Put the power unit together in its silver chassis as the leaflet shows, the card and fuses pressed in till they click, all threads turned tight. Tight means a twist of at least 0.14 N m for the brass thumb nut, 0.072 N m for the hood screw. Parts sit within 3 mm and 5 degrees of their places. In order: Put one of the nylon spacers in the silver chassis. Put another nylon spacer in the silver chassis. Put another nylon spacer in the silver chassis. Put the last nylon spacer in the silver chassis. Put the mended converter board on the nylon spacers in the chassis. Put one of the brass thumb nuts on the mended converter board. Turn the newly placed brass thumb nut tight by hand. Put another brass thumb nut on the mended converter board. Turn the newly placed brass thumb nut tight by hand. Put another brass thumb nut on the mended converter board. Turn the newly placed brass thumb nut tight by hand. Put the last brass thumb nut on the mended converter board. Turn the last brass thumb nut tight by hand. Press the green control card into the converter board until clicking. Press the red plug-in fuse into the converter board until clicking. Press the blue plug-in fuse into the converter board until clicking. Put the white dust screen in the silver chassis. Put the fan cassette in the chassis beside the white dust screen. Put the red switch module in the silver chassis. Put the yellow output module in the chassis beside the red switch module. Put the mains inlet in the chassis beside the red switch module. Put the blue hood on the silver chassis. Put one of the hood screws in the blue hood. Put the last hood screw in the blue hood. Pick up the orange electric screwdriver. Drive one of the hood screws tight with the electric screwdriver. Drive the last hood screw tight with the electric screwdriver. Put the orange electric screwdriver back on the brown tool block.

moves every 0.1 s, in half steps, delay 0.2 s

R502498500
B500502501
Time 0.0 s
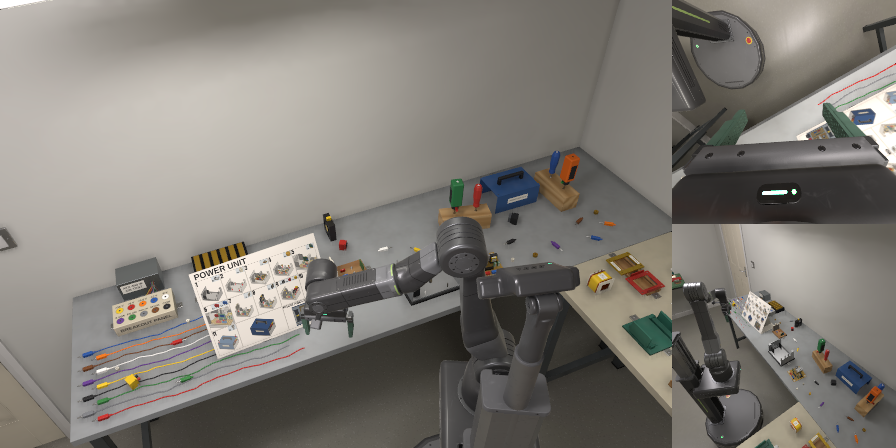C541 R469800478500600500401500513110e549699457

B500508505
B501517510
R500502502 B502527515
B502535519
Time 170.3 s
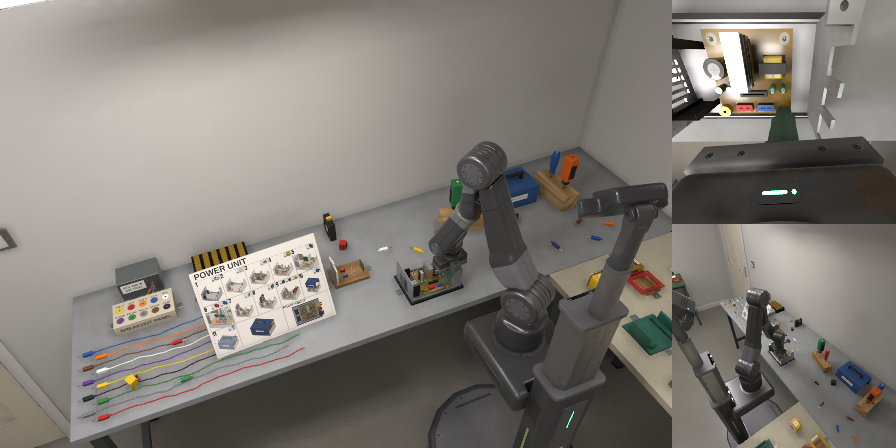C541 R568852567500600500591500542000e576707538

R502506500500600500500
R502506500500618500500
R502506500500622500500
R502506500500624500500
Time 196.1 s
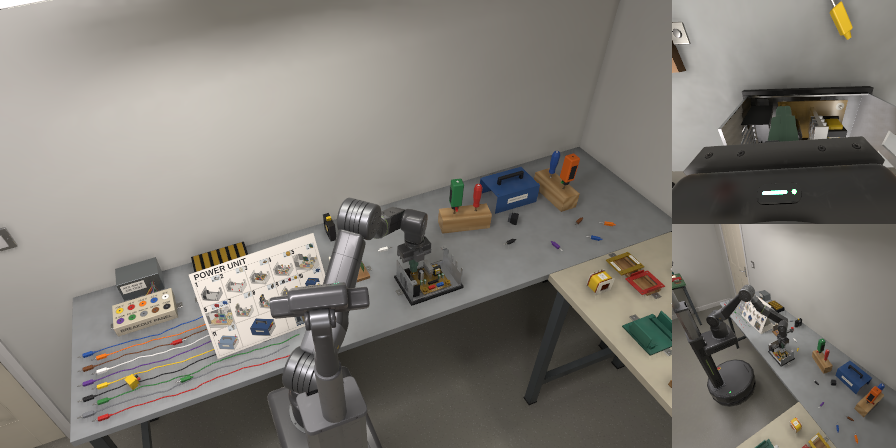C541 R540852581500600500596500529000e494736525

hold
hold
hold
R500498498500490500500
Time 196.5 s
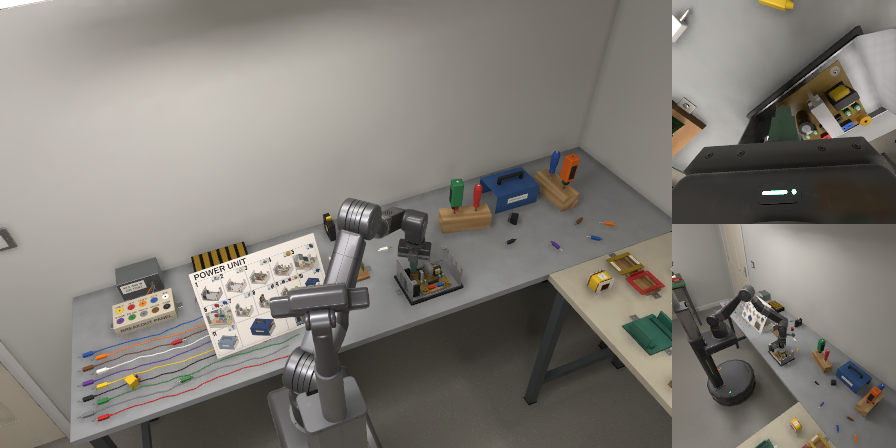C541 R540852581499600500597501475000e494736525

R500494498500474500500
R500492498500440498500
R498494496500406498500
R498496496500388500500
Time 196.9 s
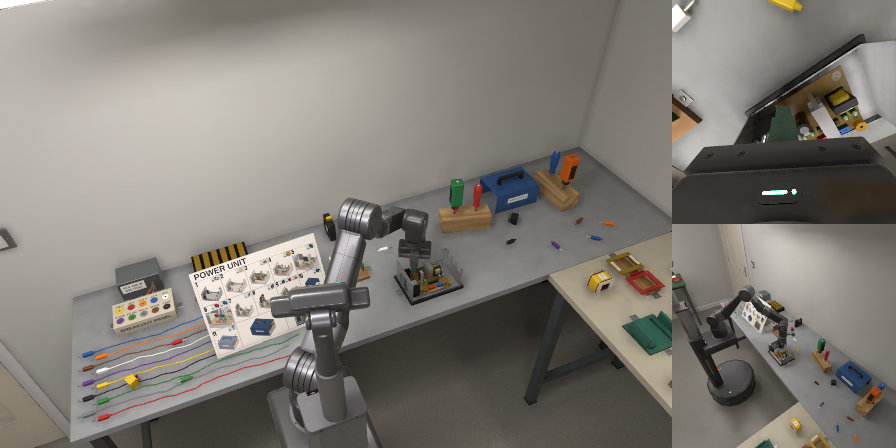C541 R540852581499600500599501489000e494736525

R498498498500384502500
R500498498500384500500
R498498498500384500500
R498498498500384500500
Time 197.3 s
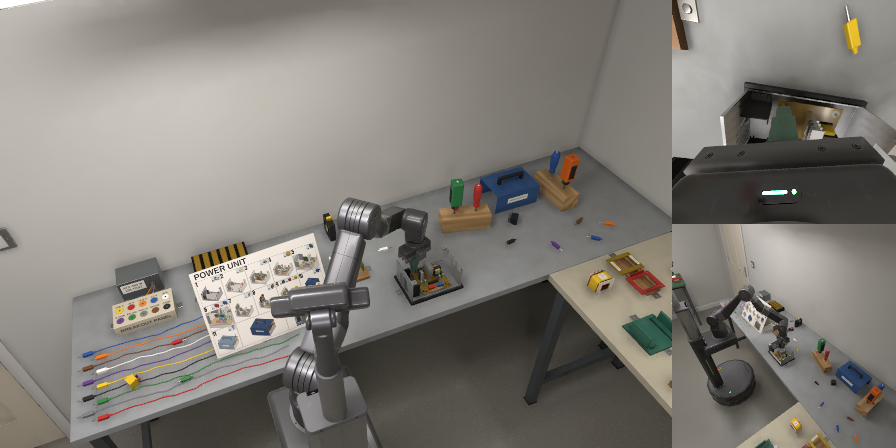C541 R540852581500600499576501565000e494735525

R498498498500384500500
R500498498500384500500
R500498498500384500500
R498498498500384500500
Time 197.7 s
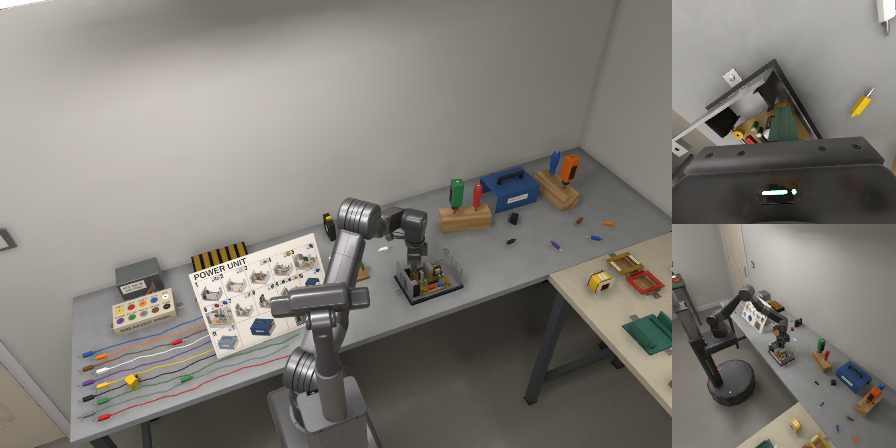C541 R540852581500600500502500600000e494735525

R498498498500384500500
R498498498500384500500
R500498498500384500500
R500498498500384500500
